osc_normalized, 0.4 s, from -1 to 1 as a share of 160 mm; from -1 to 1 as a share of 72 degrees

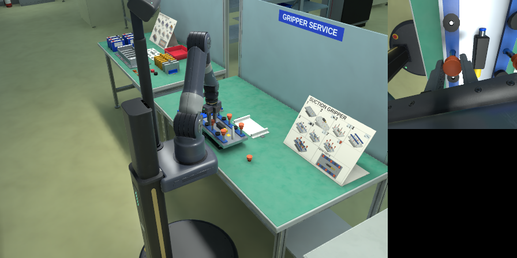R 327 255 128, 0 0 -100, 96 27 0, 29. Base. Camera -483 -1179 1140, 37 76 -54, 88 -46 -5

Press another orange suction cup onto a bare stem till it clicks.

[0.003, 0.008, 0.062, 0.000, 0.000, 0.000, 1.00, 0.000, 0.000, 0.000]
